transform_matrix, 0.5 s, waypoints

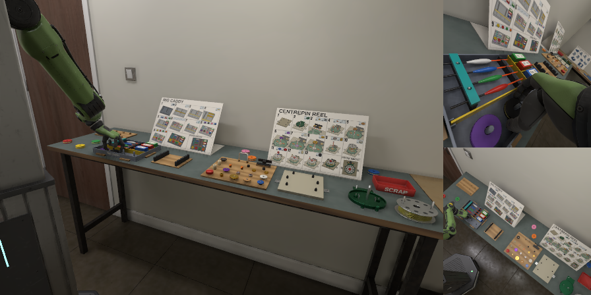R 336 -506 22, 0 -1 -100, -66 -75 0, 51, tips 16 13 125, 24 80 126, 6 79 126, -10 42 60. Base. Camera -863 -3 455, 62 -71 -32, -74 -67 3
matrix: 0.753 -0.658 0.003 0.336 -0.658 -0.753 -0.005 -0.506 0.005 0.002 -1.000 0.022; gripper: 0.051; thumb: 0.016 0.013 0.125; index: 0.024 0.080 0.126; middle: 0.006 0.079 0.126; ring: -0.010 0.042 0.060
base: 0.000 0.000 0.000

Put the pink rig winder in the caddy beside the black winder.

matrix: 0.804 -0.594 -0.020 0.318 -0.594 -0.802 -0.057 -0.482 0.018 0.057 -0.998 0.081; gripper: 0.059; thumb: 0.015 0.010 0.125; index: 0.024 0.084 0.126; middle: 0.006 0.084 0.126; ring: -0.010 0.041 0.065
